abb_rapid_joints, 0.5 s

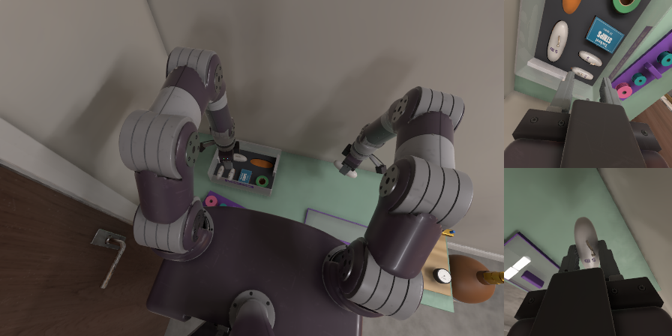R joints 7 51 29 79 -1 20 -69, 475 -242 911, 1 -1 -100, 89 -45 2, 35. L joints 4 33 50 88 -1 9 -76, 388 209 919, 1 0 -100, -96 -28 -1, 45. Torso joints 861. Base. Camera 3 15 1716, 42 11 -90, 25 -97 0
T_ROB_R: MoveAbsJ [7.1,51.1,29.1,79.2,-0.9,19.7,-69.3], vmax, fine, tool0;
T_ROB_R: g_MoveTo 34.7;
T_ROB_L: MoveAbsJ [3.5,32.7,49.8,88.4,-0.8,8.7,-76.2], vmax, fine, tool0;
T_ROB_L: g_MoveTo 44.7;
Set_torso [861.2];
Set_base [0.0,0.0,0.0];

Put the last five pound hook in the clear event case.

T_ROB_R: MoveAbsJ [-10.0,50.8,29.2,79.2,-0.5,20.3,-64.1], vmax, fine, tool0;
T_ROB_R: g_MoveTo 0.0;
T_ROB_L: MoveAbsJ [3.7,25.9,54.4,97.0,-1.7,2.6,-65.9], vmax, fine, tool0;
